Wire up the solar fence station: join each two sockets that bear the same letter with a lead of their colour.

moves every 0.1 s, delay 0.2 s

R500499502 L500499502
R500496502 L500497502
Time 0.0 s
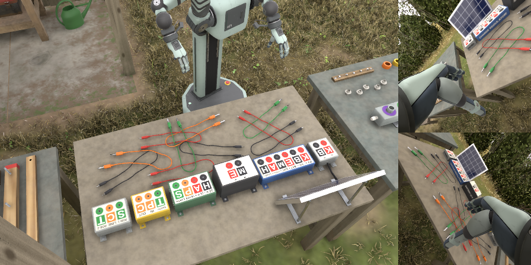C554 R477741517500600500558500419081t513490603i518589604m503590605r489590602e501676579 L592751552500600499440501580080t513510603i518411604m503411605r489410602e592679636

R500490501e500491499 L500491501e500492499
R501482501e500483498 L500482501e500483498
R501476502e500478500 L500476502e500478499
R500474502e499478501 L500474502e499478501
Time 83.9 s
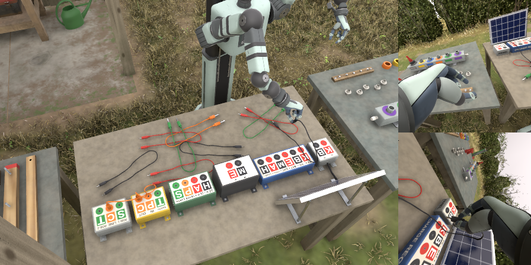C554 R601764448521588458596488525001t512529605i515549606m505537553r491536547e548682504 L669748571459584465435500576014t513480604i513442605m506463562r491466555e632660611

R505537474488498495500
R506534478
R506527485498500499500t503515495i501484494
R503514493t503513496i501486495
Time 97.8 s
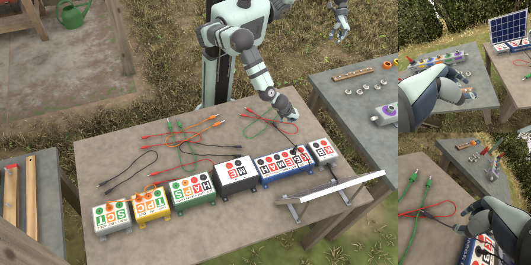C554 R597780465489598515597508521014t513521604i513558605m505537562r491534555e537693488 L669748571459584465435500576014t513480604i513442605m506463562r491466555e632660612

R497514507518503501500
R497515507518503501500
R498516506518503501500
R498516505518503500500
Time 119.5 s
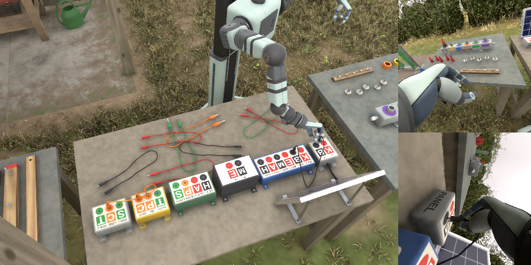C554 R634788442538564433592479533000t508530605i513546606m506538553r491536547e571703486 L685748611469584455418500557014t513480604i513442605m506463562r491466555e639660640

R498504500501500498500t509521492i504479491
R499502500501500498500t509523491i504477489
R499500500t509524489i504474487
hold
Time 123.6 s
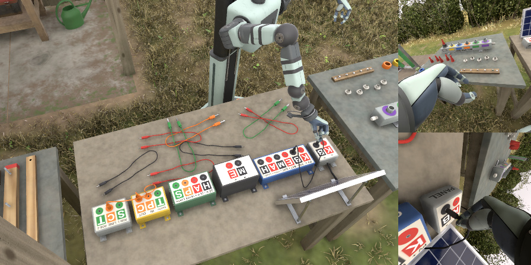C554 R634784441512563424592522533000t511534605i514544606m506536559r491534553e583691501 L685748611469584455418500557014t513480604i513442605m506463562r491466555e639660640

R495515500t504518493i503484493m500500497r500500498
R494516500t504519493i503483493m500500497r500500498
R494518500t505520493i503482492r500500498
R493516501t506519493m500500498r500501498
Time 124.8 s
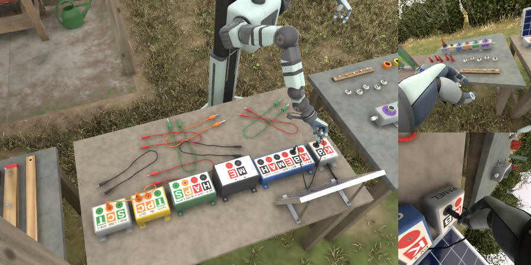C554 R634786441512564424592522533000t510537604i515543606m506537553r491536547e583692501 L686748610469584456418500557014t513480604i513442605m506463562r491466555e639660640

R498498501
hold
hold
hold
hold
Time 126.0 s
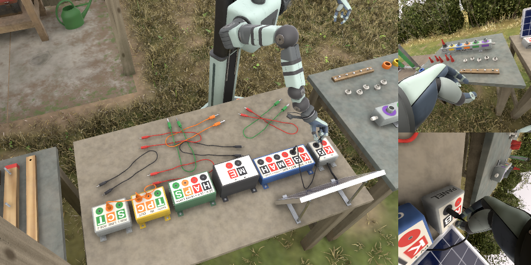C554 R634785441512564424592522533009t513525605i513554606m505538560r491534553e583691501 L685748611469584456418500557014t513480604i513442605m506463562r491466555e639660640

hold
R499500500
R499499501
R497493507
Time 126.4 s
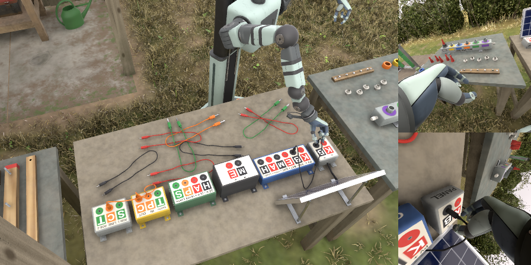C554 R634786441512564424592522533015t512520604i513558605m505537562r492534555e583692501 L685748611469584456418500557014t513480604i513442605m506463562r491466555e639660640

R494486514
R488481522503500500500
R483479526508499502500
R479481526513499503500
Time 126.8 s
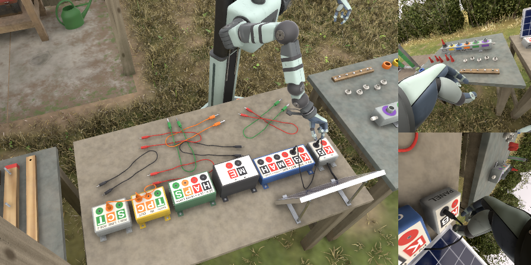C554 R632781447512565425592521533015t512520604i513558605m505537562r492534555e582685505 L685748611469584456418500557014t513480604i513442605m506463562r491466555e639660640

R477485524516498504500
R476488522518498505500
R475491521519498506500
R474494522518498506500
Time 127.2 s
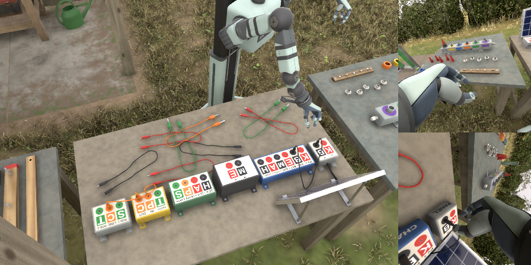C554 R623775458510580441590519540015t512520604i513558605m505537562r492534555e574675507 L685748611469584455418500557014t513480604i513442605m506463562r491466555e639660640

R474496521518497506500
R474497521518497507500
R473499520518497507500
R473501519517497507500
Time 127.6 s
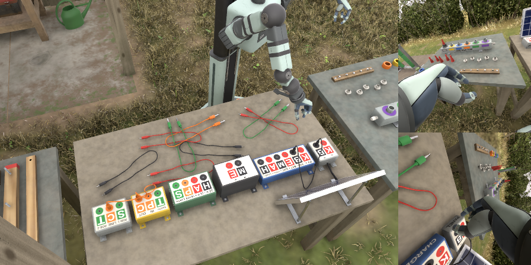C554 R612774468503594465586515549015t512520604i513558605m505537562r492534555e566672505 L685748611469584456418500557014t513480604i513442605m506463562r491466555e639660640

R474503519517497508500
R474504519517497508500
R474505518517496508500
R474507518517496509500
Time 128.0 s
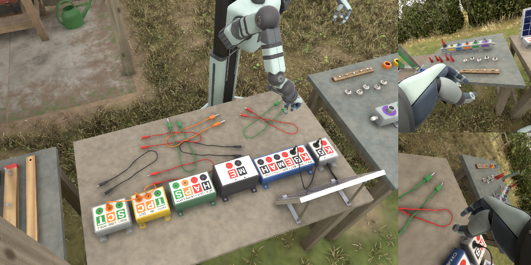C554 R600775477493599490582511556015t512520604i513558605m505537562r492534555e560673501 L685748611469584456418500557014t513480604i513442605m506463562r491466555e639660640

R474509518517496510500
R475511517516496510500
R475512517515496509500
R476513517515495510500
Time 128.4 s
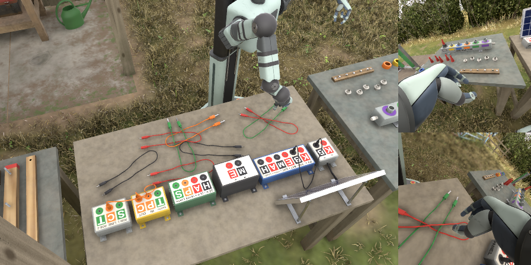C554 R589779485479597514577507563015t512520604i513558605m505537562r492534555e558678495 L685748611469584456418500557014t513480604i513442605m506463562r491466555e639660640

R476515517516495511500
R478518515515495511500
R479520514515495511500
R481523514515495511500
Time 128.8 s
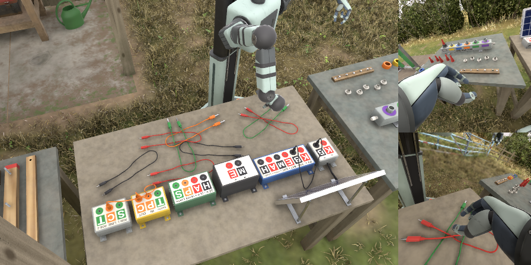C554 R578786493463587533572504570015t512520604i513558605m505537562r492534555e559687488 L685748611469584456418500557014t513480604i513442605m506463562r491466555e639660640

R483525513514495511500
R486527510510496508500
R490526507505498504500
R494517505
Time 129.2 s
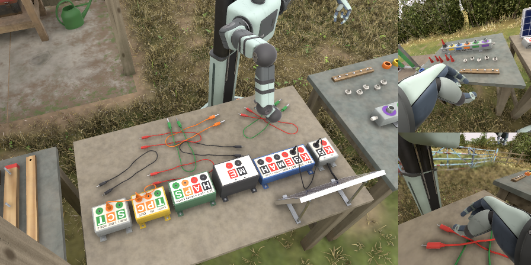C554 R571796498448572546566500575015t512520604i513558605m505537562r492534555e562703481 L685748611469584456418500557014t513480604i513442605m506463562r491466555e639660640

R497506503
R499501501
R500500500500500500500
hold
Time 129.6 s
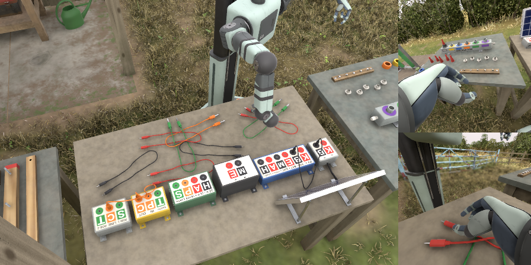C554 R569801500447571546566500575015t512520604i513558605m505537562r492534555e563707480 L685748611469584456418500557014t513480604i513442605m506463562r491466555e639660640

R499500501
R496503503t500498500i500502500
R492507505500499500500
R491509505
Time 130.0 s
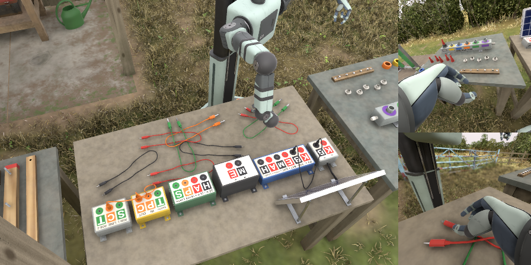C554 R569801500447571547566500575015t512520604i513558605m505537562r492534555e563707480 L685748611469584456418500557014t513480604i513442605m506463562r491466555e639660640

R492509504500499500500
R494509504
R495508503
R496507502
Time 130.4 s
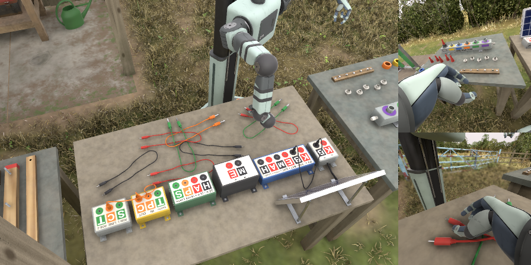C554 R566806502446571546565500576017t512519604i513560606m505537562r492534555e564710480 L685748611469584456418500557014t513480604i513442605m506463562r491466555e639660640

R497506502
R498504501
hold
hold
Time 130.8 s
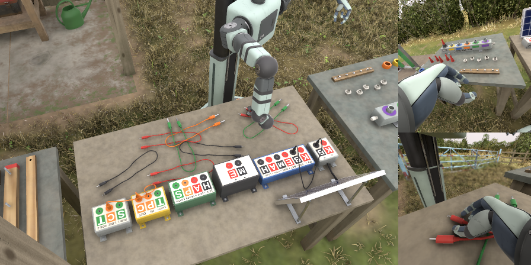C554 R565808502446571546565500576017t512519604i513560606m505537562r492534555e565713480 L685748611469584456418500557014t513480604i513442605m506463562r491466555e639660640

hold
R500500501
R500501501
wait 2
R498502501
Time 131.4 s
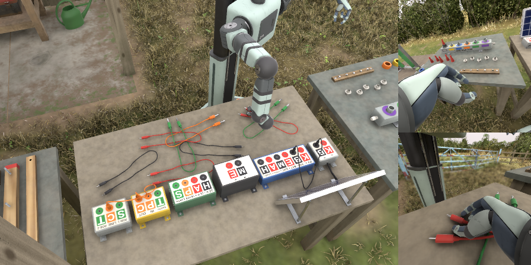C554 R565809502446571546565500576018t513518605i513560606m505537562r492534555e565713480 L685748611469584456418500557014t513480604i513442605m506463562r491466555e639660640

hold
R499502500
Rt498500500
hold
Rt497500500
Rt497502500i499498500
R498501501t498505500i499495500
hold
R498501500t499505500i500494500
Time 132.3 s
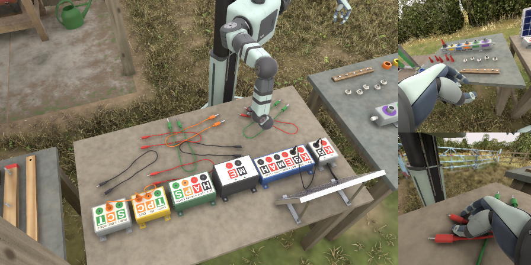C554 R565809502446570546565500576017t514518605i513560606m505537562r492534555e565713480 L685748611469584456418500557014t513480604i513442605m506463562r491466555e639660640

Rt499505500i500493500
Rt499505500i500493500
Rt499505499i501492499
Rt499505500i501491499
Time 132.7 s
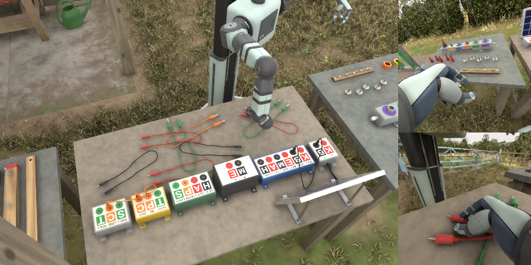C554 R565809502446570546565500576009t514524605i513555606m505537562r492534555e565713480 L685748611469584456418500557014t513480604i513442605m506463562r491466555e639660640

Rt499505500i501492499
Rt499502499i500496499
Rt499508497i501490496m500500499r500500499
Rt500514494i503485493m500500497r500500497
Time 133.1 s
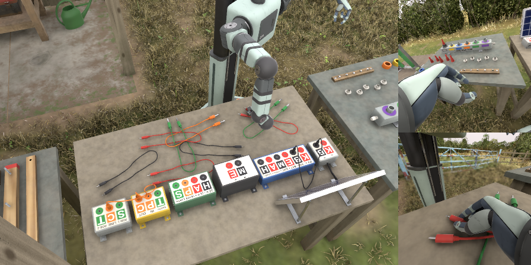C554 R565809502446571546565500576003t514527605i514549606m505537562r492534555e565713480 L685748611469584456418500557014t513480604i513442605m506463562r491466555e639660640

Rt500517494i503484493
R499498500t500518493i502484493m500500497
R499496500t500517494m500500497r500500498
R499494501500499499500t501515495i502487495r500500498
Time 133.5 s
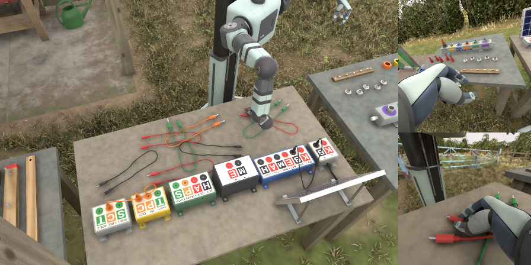C554 R565809502446570546565500576002t514528604i515547605m506537560r492534553e565713480 L685748611469584456418500557014t513480604i513442605m506463562r491466555e639660640

R499493501t501509497i501492497m500500497r500500498
R500495501500500500500t501508498i501493498r500500498
Rm500500498r500500498
R499499500m500500498r500501498
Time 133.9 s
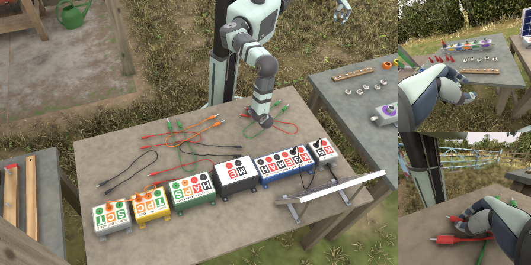C554 R565806502446571546564500577002t513527604i513548605m506537556r492534551e565711480 L685748611469584456418500557014t513480604i513442605m506463562r491466555e639660640

hold
hold
hold
R499491501t502511496i502489496r500501499
R500480500t502512496m500501499
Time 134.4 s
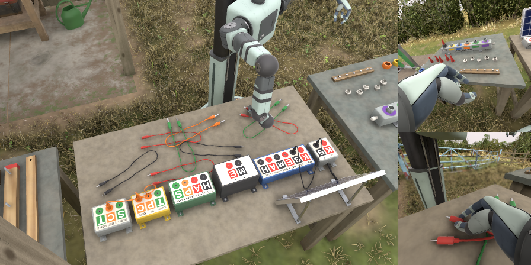C554 R565806502446571546564500576003t513527604i513548606m506537554r492535548e565711480 L685748611469584456418500557014t513480604i513442605m506463562r491466555e639660640

R503467498501503501500i502488496
R507458496503506504500r500501499
R512454493506509506500
R516454491508512507500
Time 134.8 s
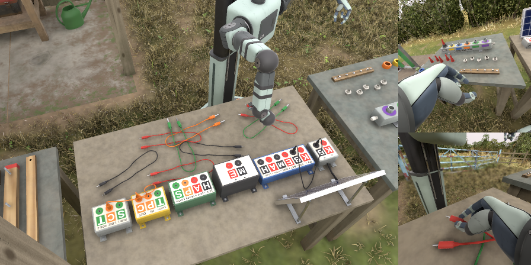C554 R566796502447570548567500574002t513528604i513548606m506538553r492536547e561701482 L685748611469584456418500557014t513480604i513442605m506463562r491466555e639660640

R517456489508513507500t502513496i502487495
R518458489509514507500t503516495i503484494
R518459489509514507500t503518493i504482492
R518459490510514507500t503520492i504480491
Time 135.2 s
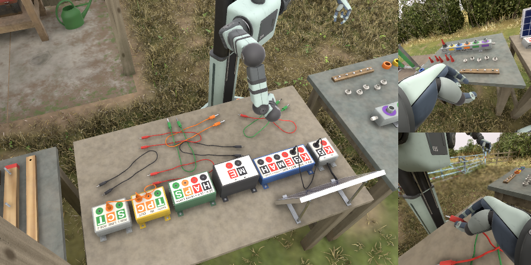C554 R573776498450558564579499562002t513528604i513548606m506538553r491536547e542697479 L685748611469584456418500557014t513480604i513442605m506463562r491466555e639660640

R519458490510514507500t503523490i505478489
R519458490510514506500t503525489i505476488
R520456490510514505500
R520455490511514504500t502518493i503482492m500500499
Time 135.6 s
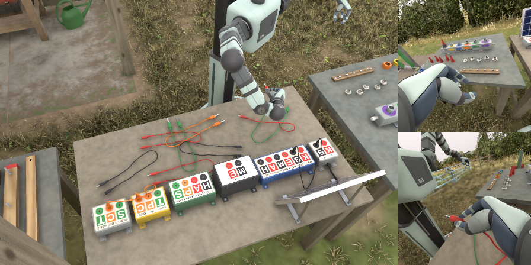C554 R582758494461543581590500543001t514529604i513547606m506538553r491536547e525704477 L685748611469584456418500557014t513480604i513442605m506463562r491466555e639660640

R520454490510514503500t501511497i502489496
R519454491510514503500t501513496i501487495
R520453491510513502500t502515494i500484493
R519454492510512501500t503519493i502483492
